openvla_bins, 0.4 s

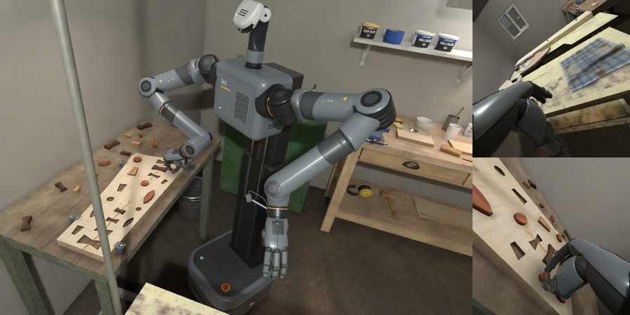R -298 51 1400, -11 62 77, -93 -33 13, 3, tips 17 31 124, 24 58 125, 6 45 63, -14 43 57. L 95 310 910, -11 84 54, -4 -54 84, 96, tips 17 13 122, 29 -106 123, 6 -107 125, -18 -107 121. Base. Camera 1725, 11 -83 -54

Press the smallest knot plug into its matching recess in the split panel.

127 132 130 128 128 128 1 128 128 128 128 128 128 128 128 128 128 128 128 128 128 128 128 128 128 255 128 128 128 128 128 128 128 128 128 128 128 128 128 128 128
